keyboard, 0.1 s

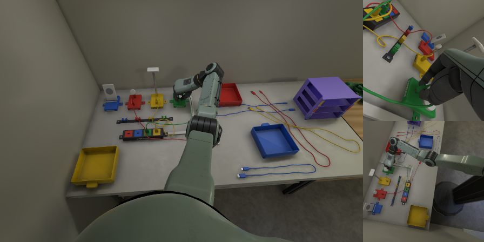R -9 670 689, -16 96 23, -99 -17 3, 0, tips 12 46 148, 22 70 152, 8 54 76, -14 51 67. Base. Head -17 51. Camera 721, 0 78 62, 100 0 0

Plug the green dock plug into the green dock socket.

> d1
